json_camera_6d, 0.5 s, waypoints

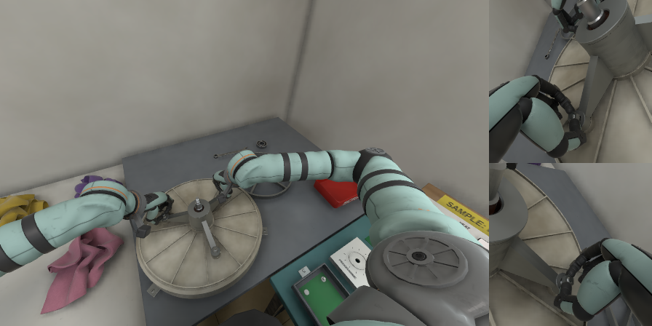R -71 97 617, -3 74 68, -63 -54 56, 2, tips 15 27 90, 17 48 91, 6 36 60. L -232 152 544, -5 74 67, -35 62 -70, 2, tips 15 -28 90, 16 -49 92, 5 -37 58. Base. Head -30 38. Camera 560, 5 -73 -68
{"right": {"position": [-0.071, 0.097, 0.617], "rotation": [-0.775, 0.410, -0.480, -0.631, -0.539, 0.558], "gripper": 0.002, "thumb": [0.015, 0.027, 0.090], "index": [0.017, 0.048, 0.091], "middle": [0.006, 0.036, 0.060]}, "left": {"position": [-0.232, 0.152, 0.544], "rotation": [0.934, 0.270, -0.234, -0.355, 0.616, -0.703], "gripper": 0.002, "thumb": [0.015, -0.028, 0.090], "index": [0.016, -0.049, 0.092], "middle": [0.005, -0.037, 0.058]}, "base": [0.000, 0.000, 0.000], "head": [-0.517, 0.666]}

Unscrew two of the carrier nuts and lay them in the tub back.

{"right": {"position": [-0.072, 0.097, 0.617], "rotation": [0.201, 0.670, -0.714, -0.979, 0.111, -0.171], "gripper": 0.000, "thumb": [0.015, 0.032, 0.088], "index": [0.016, 0.043, 0.088], "middle": [0.006, 0.036, 0.056]}, "left": {"position": [-0.232, 0.155, 0.542], "rotation": [0.747, -0.422, 0.514, 0.664, 0.525, -0.532], "gripper": 0.000, "thumb": [0.015, -0.033, 0.088], "index": [0.016, -0.043, 0.089], "middle": [0.005, -0.037, 0.055]}, "base": [0.000, 0.000, 0.000], "head": [-0.519, 0.665]}
